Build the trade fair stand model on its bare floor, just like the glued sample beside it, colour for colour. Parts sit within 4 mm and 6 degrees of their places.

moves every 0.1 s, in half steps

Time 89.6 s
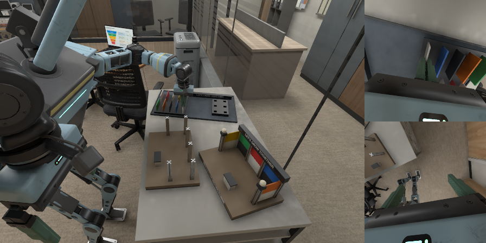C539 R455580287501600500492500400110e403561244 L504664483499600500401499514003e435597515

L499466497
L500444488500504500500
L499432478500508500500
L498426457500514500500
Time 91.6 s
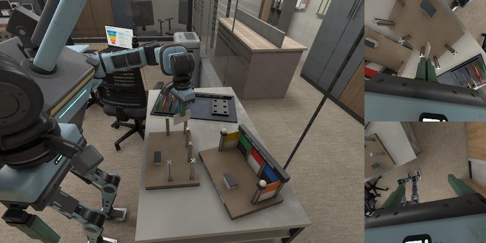C539 R455580287501600500492500400110e403561244 L502620399500600500450500587003e470580468

L498494396498532499500
L498496396498532499500
L498502396500532500500
L498510398498530499500
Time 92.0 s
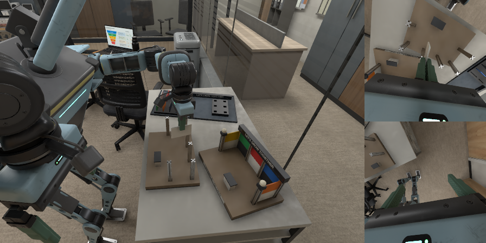C539 R455580287501600500492500400110e403561244 L501619376499600500473500596003e474579447

L499518406498528499500
L498528426499522497500e496504430
L499534448499516497500
L501530471498510499500
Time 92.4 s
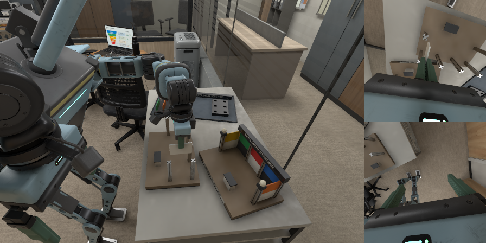C539 R455580287501600500492500400110e403561244 L501625360500600499490501599003e473580432

L501524487
L500514496
hold
hold
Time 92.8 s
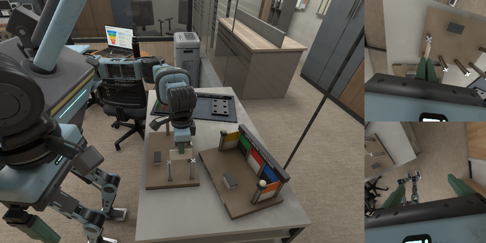C539 R455580287501600500492500400110e403561244 L501628358500600499491501600003e473582430

hold
L502508501502500501500
L503516499503500502500
L501516498
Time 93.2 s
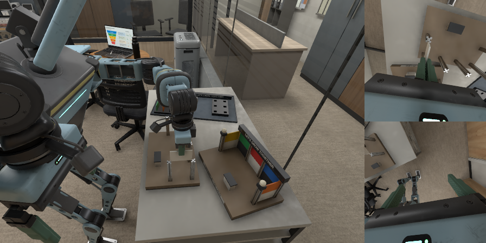C539 R455580287501600500492500400110e403561244 L501630358499600500491500600003e473583429

L500510500
L499508502
L500508500
L500508500
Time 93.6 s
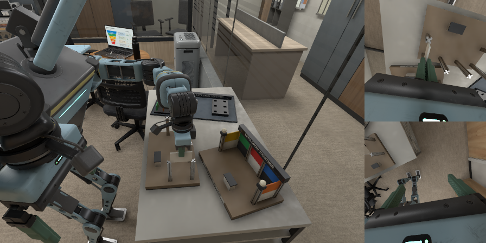C539 R455580287501600500492500400110e403561244 L501632358499600500491500600003e473584429

L500510500
hold
hold
hold
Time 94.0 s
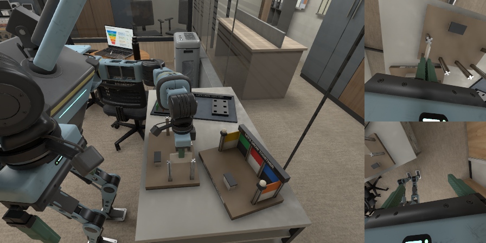C539 R455580287501600500492500400110e403561244 L501633358499600500491500600003e473585429

L500516500
L500534500
L502550501
L502558501
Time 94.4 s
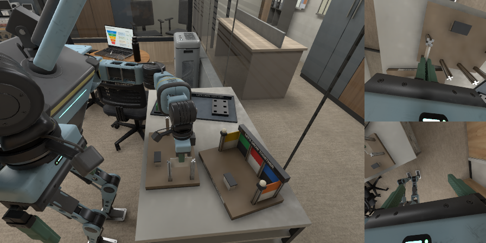C539 R455580287501600500492500400110e403561244 L501641358499600500491499600003e473588430

L500562500
L498560499e499526497
L500560500e498522499
L500556500
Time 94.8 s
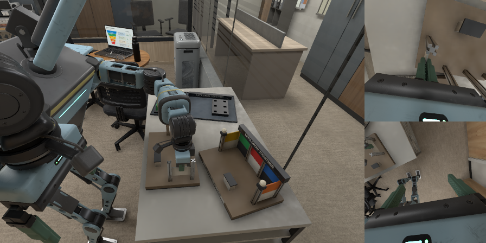C539 R455580287501600500492500400110e403561244 L501654358499600500491500600003e472595430

L500544500
L500530500
L500516500
hold
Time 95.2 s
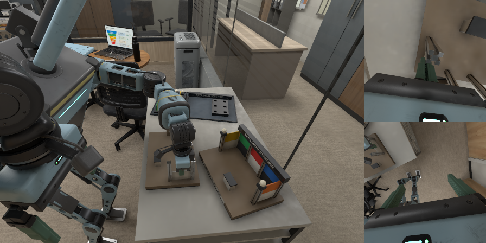C539 R455580287501600500492500400110e403561244 L501660358499600500491500600003e472598429

hold
hold
L500502500500500500517
hold
hold
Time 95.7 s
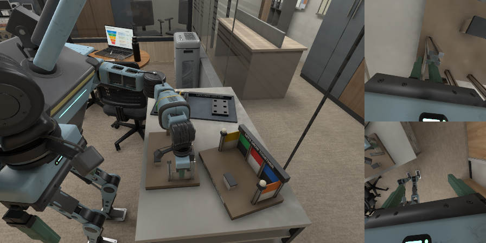C539 R455580287501600500492500400110e403561244 L501660358499600500492500600020e472598429

hold
L500490500
L500476500
L498458511500498500500
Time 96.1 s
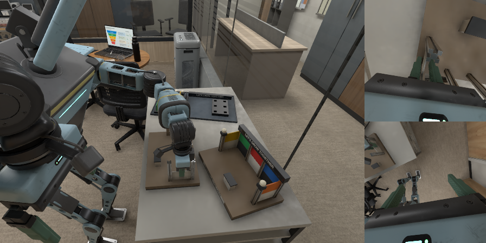C539 R455580287501600500492500400110e403561244 L501658358499600500491500600020e472597430

L492446528500492500500
L490442552500484500503
L484448577502478501500
L481456594502472501500e503476600
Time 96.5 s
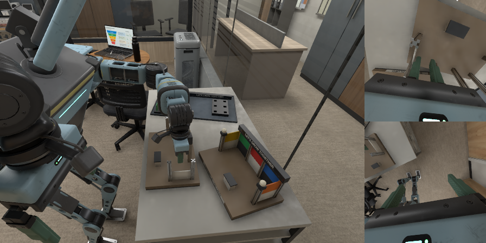C539 R455580287501600500492500400110e403561244 L499646368499600500481500598023e474592442

L478464601500470500500e497478606
L477472603500470500500e489486608
L477478603501470503500e482492599
L476482605501468503500e475494599
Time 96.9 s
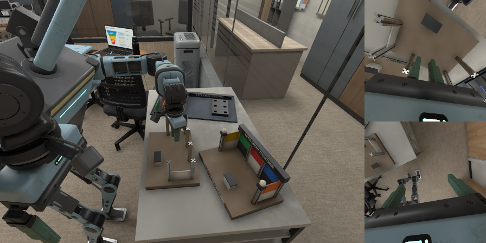C539 R455580287501600500492500400110e403561244 L495640390500600500460500592023e472589464

L476486605502468501500e468494600
L477490608502468501500e461496600
L478490606501468503500
L478492606501468503500
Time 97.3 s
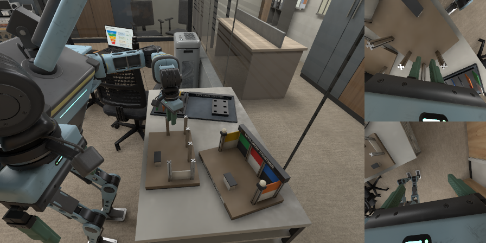C539 R455580287501600500492500400110e403561244 L490637413499600500439500579023e464588486

L478494606500468500500
L476500605500468500500
L476502605502470501500e429496579
L479504604502470501500e426496572
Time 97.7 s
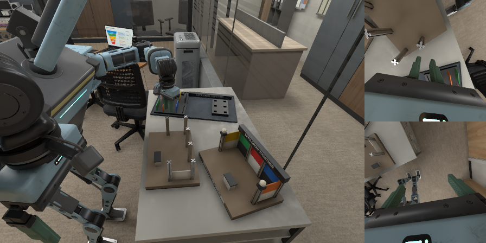C539 R455580287501600500492500400110e403561244 L485636436500600500422500563023e449588504

L479508604499468502500e420498566
L476512605499468502500
L479514604500468500500
L480522603502470501500
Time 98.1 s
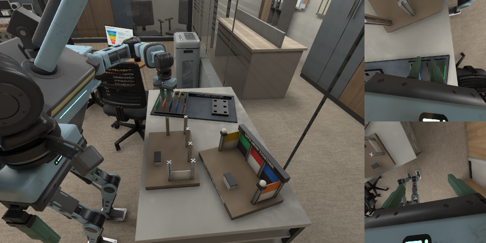C539 R455580287501600500492500400110e403561244 L481638456499600499411500545023e431589518

L479528600502470501500
L482536596500472500500
L483544590500474500500
L484550572502478501500
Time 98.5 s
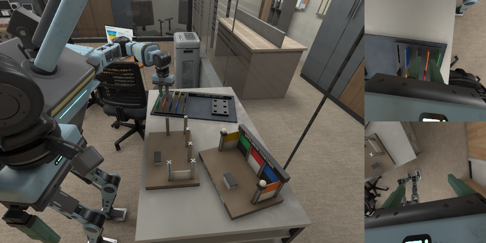C539 R455580287501600500492500400110e403561244 L476646479499600499403499523023e414589525

L491554550502484501500
L494548529500490500500
L497536512
L500522504
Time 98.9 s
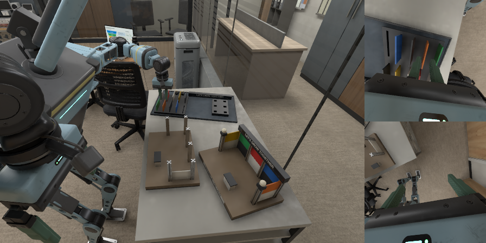C539 R455580287501600500492500400110e403561244 L475656487499600500401499515023e409590526

hold
hold
hold
L500514500
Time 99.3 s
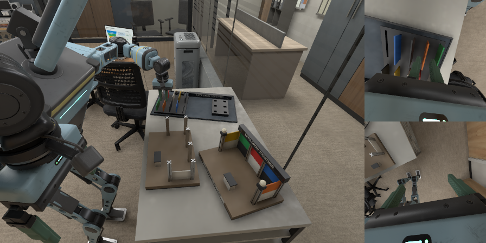C539 R455580287501600500492500400110e403561244 L475657487499600500401499515023e409590526

L502530501
L502534501
L500526500501500498500
L500514500
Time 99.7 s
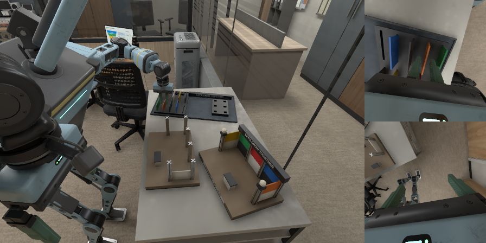C539 R455580287501600500492500400110e403561244 L475664487499600500401499515023e410591526

L500504500
hold
L500500500500500500477
hold
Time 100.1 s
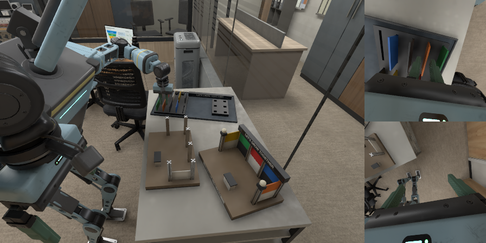C539 R455580287501600500492500400110e403561244 L475664487499600500401499515016e410591526

hold
hold
hold
hold
L500484500
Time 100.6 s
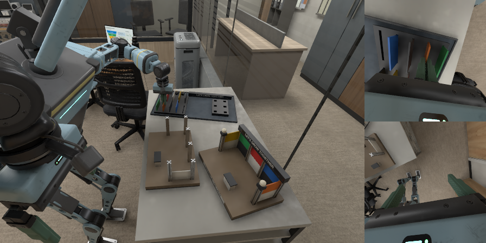C539 R455580287501600500492500400110e403561244 L475664487499600500401499515003e410591526

L501464498
L501442487500504500500
L505428473500508500500
L509424450499516502500e533490492
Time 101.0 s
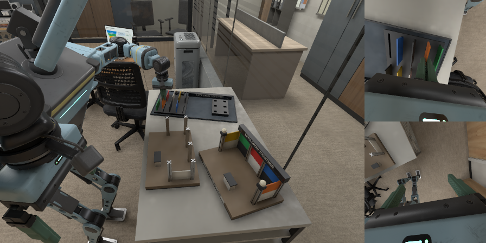C539 R455580287501600500492500400110e403561244 L475653484500600500402500517003e410590526

L515428429501522503500e556490485
L518436415502524501500e570494477
L518446408500526500500e576494471
L518452404500528500500
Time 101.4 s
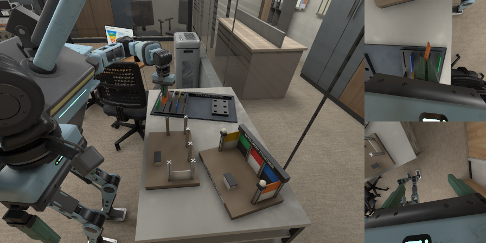C539 R455580287501600500492500400110e403561244 L479640470499600501405499532003e424588521

L521456403500530500500
L521460400500530500500
L521466400500530500500e581484444
L522468399498530499500
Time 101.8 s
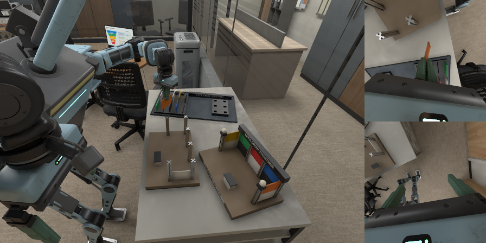C539 R455580287501600500492500400110e403561244 L483630446499600501416499555003e443586510

L523470397498532499500
L521476396500532500500
L521476396500530500500
L521478396500530500500e561482411
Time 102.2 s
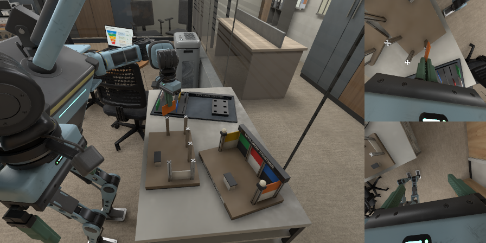C539 R455580287501600500492500400110e403561244 L487625426499600501429499571003e459583493

L521482396498532499500e553480408
L522484394498532499500e546486409
L524486395498532499500e540488403
L522490394500532500500e533490399
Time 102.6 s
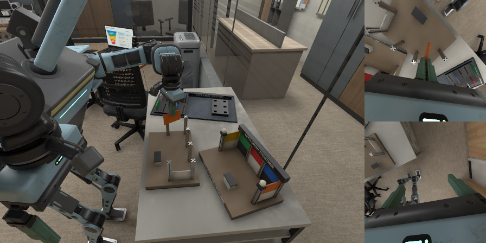C539 R455580287501600500491500400110e403561244 L492621400499600501450499587003e469580472

L523492392498530499500e526488394
L523500392498530499500
L524504395498532499500
L522512399498532499500
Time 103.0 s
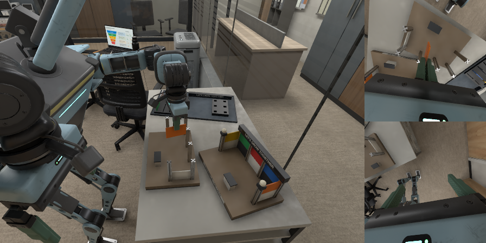C539 R455580287501600500492500400110e403561244 L497620377499600501472499596003e474578449

L521518403499528497500
L518528420501522498500
L514534443500518500500
L510534468498510499500
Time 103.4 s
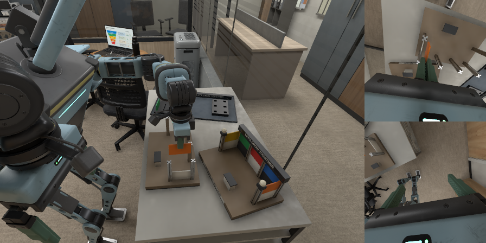C539 R455580287501600500492500400110e403561244 L500625359499600501490499599003e473581431

L506528487498504499500e499508490
L502516497
hold
hold
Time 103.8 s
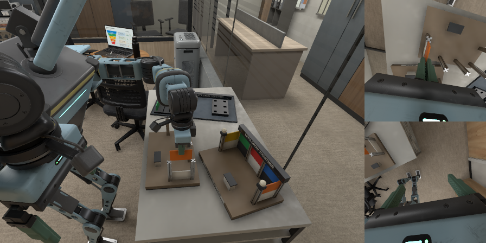C539 R455580287501600500492500400110e403561244 L501629357499600500492500600003e472582429

hold
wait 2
L502506501
L502510501
L502512501
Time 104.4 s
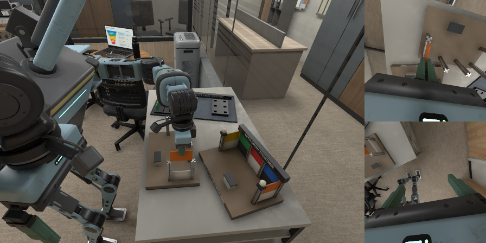C539 R455580287501600500492500400110e403561244 L501630358499600500492500600003e473582429

L502510501
L500508500
L500508500
L500510500
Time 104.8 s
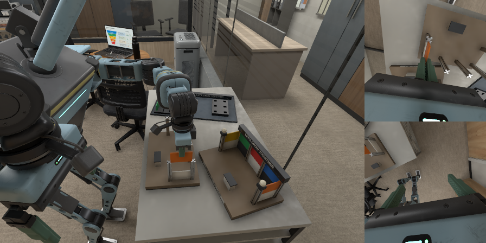C539 R455580287501600500492500400110e403561244 L501632358499600500492499600003e473583429

L500510500
hold
hold
hold
L500516500
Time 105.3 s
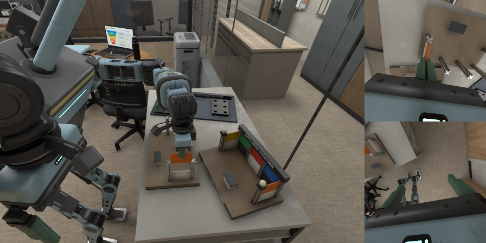C539 R455580287501600500492500400110e403561244 L501633358499600500492499600003e473584429

L500536500
L500550500
L500552500
L500546500
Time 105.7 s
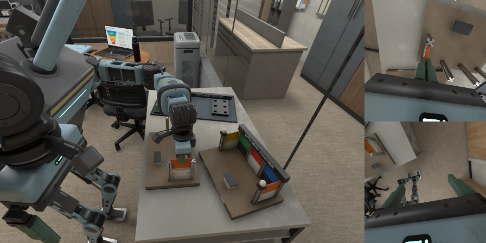C539 R455580287501600500492500400110e403561244 L501643358499600500492500600003e473590430

L502532501
L500516500
hold
hold
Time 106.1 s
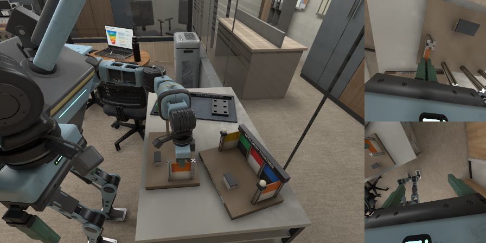C539 R455580287501600500492500400110e403561244 L501647358499600500492500600003e473592430

L500502500500500500517
hold
hold
hold
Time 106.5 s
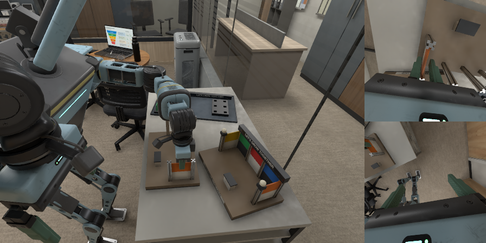C539 R455580287501600500492500400110e403561244 L501647358500600500492500600020e473592430

L499496502
L500484504
L499468509500498500500e503476511
L495454527500492500500
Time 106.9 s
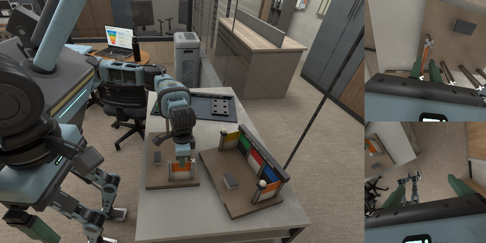C539 R455580287501600500492500400110e403561244 L501644359500600500491500600020e473590431

L491448553500484500503
L489454580500476500500
L486468597502470501500
L485482606502468501500e495492605
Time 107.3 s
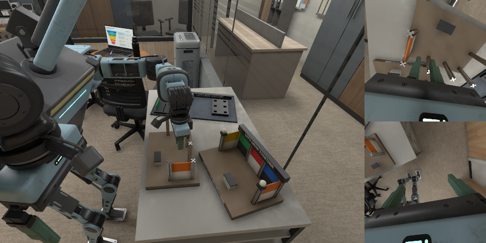C539 R455580287501600500492500400110e403561244 L499635371500600500478500598023e474586447

L484492607499468502500e488494609
L486498608499468502500
L486504608502468501500
L484508607502468501500
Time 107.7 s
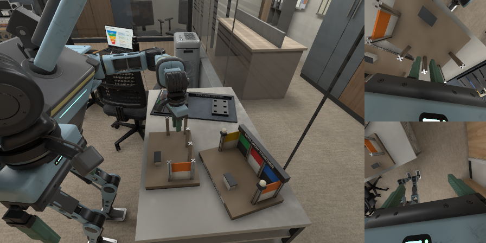C539 R455580287501600500492500400110e403561244 L496633397500600500453500588023e470586470

L484510607502468501500
L486514608501468503500
L487518607499468502500e447504592
L485520606500468500500
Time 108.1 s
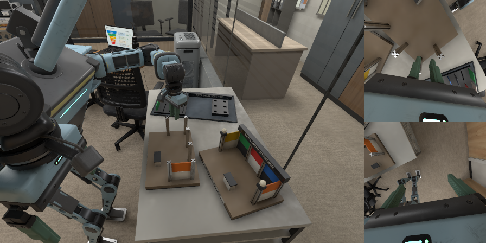C539 R455580287501600500492500400110e403561244 L493636421499600500433500574023e460588491

L486518604502468501500
L486522604502468501500
L486524604500468500500
L486526604500468500500
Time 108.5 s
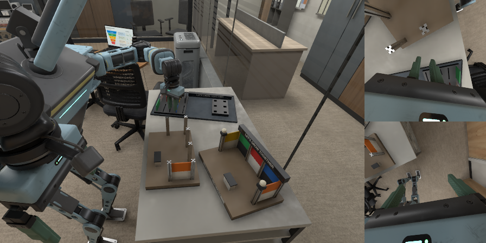C539 R455580287501600500492500400110e403561244 L490641443500600500417500556023e446590507

L486526604500468500500
L486530604502470501500e429500548
L486532601502470501500e430496542
L488534598500470500500
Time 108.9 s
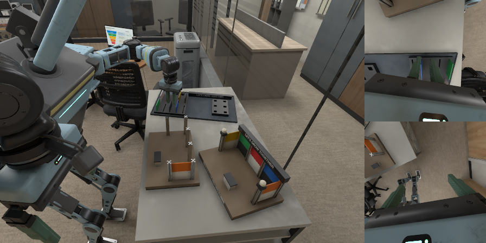C539 R455580287501600500492500400110e403561244 L487647466499600501406499535023e430590518

L489536592500472500500
L491534576500476500500
L493530561500482500500
L495526539500488500500
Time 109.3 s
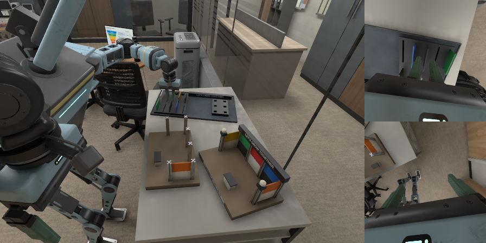C539 R455580287501600500492500400110e403561244 L485654483499600500402499518023e420591523

L497522521
L499512509
L501504503501498498500
hold
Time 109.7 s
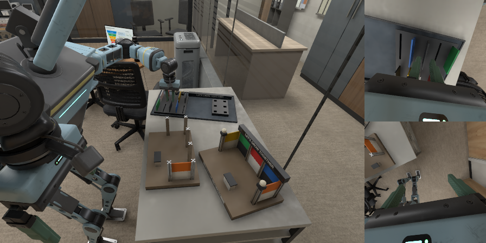C539 R455580287501600500492500400110e403561244 L485657486499600500401499515023e418591524

hold
L500514500
L500528500
L498532499
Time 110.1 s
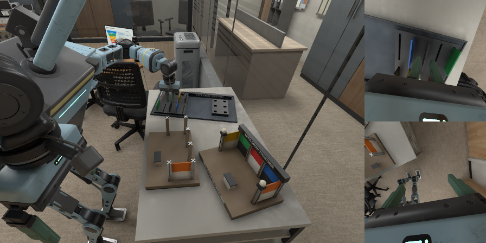C539 R455580287501600500492500400110e403561244 L485660486500600500401500514023e418592524

L500526500
L500516500
hold
hold
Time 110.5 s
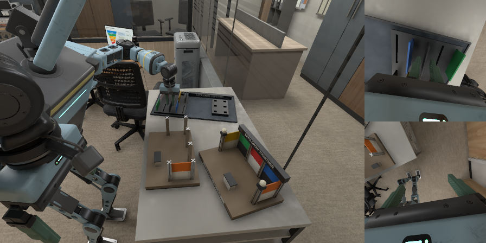C539 R455580287501600500492500400110e403561244 L485664486500600500401500515023e419593523

L500498500500500500477
hold
hold
hold
